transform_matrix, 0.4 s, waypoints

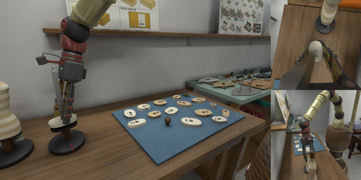R 623 425 116, -6 28 -96, 100 7 -4, 55. Camera 148 473 355, 76 -55 -34, -58 -81 1
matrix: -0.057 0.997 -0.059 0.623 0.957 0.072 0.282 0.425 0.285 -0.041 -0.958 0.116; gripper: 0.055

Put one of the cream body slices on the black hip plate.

matrix: -0.059 0.997 -0.057 0.623 0.955 0.073 0.286 0.425 0.290 -0.038 -0.956 0.106; gripper: 0.068
